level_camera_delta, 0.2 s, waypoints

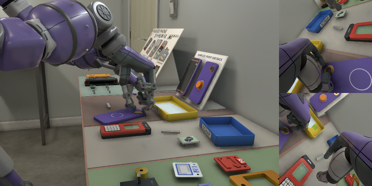R 3 176 618, 11 97 -22, 89 0 45, 22, tips 15 21 124, 15 73 126, 6 44 75, -10 40 66. L 1 255 761, 3 100 -2, -90 3 43, 9, tips 17 -29 107, 17 -64 108, 6 -44 74, -10 -40 66. Base. Camera 268, 0 25 97, 100 -1 0

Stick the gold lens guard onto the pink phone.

R500500500500500500501t500499500i500500500m500500500r500500500 L500500500500500500496t500499500i501505500m500500500r500500499 B500500500
